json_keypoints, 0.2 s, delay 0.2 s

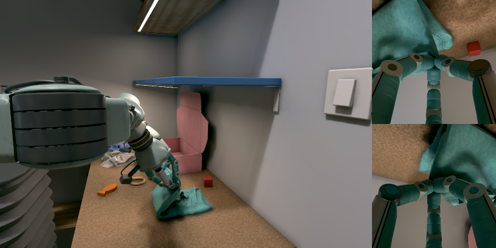R 567 -25 107, 51 20 -84, -5 98 20, 0, tips 0 -7 144, 7 1 143, -8 4 144. L 566 112 108, 51 -20 -84, 6 98 -20, 1, tips 0 9 144, 7 -4 143, -7 -4 143. Base. Camera 465 -637 385, 23 96 -17, 97 -23 1
{"right": {"points": [506.5, -48.8, 208.1, 567.8, -34.7, 105.4, 566.8, -15.1, 109.4], "thumb": [0.0, -7.2, 143.9], "index": [7.1, 0.6, 142.8], "middle": [-7.8, 4.4, 143.5]}, "left": {"points": [505.7, 136.4, 208.6, 567.0, 122.8, 105.8, 565.9, 102.0, 110.0], "thumb": [0.0, 9.3, 144.3], "index": [7.2, -4.1, 143.5], "middle": [-7.0, -4.4, 143.1]}, "base": [0.0, 0.0, 0.000]}

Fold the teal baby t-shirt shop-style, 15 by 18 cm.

{"right": {"points": [543.3, -48.4, 197.0, 595.8, -39.8, 88.2, 594.1, -7.7, 94.9], "thumb": [0.0, 9.7, 132.9], "index": [-14.7, -8.5, 126.9], "middle": [15.0, -8.8, 126.2]}, "left": {"points": [542.6, 138.4, 196.3, 595.1, 129.7, 87.5, 593.5, 98.6, 93.9], "thumb": [0.0, -8.6, 133.3], "index": [-14.6, 8.4, 126.3], "middle": [14.5, 8.6, 126.2]}, "base": [0.0, -0.1, 0.000]}
